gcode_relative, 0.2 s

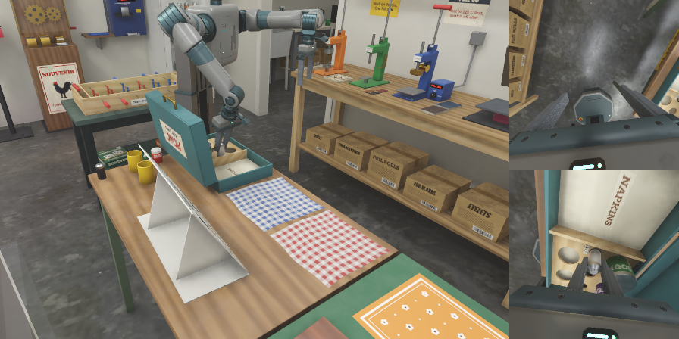R 390 -553 878, -32 11 -94, -33 -94 0, 31. L 595 -90 1092, 0 0 -100, 0 -100 0, 128. Base. Camera 1106 -1729 1526, -37 79 -48, 90 43 2

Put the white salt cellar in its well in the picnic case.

T1 G91 G1 X-0.3 Y0.1 Z-11.8 A0.0 B0.0 C0.0 S0.0
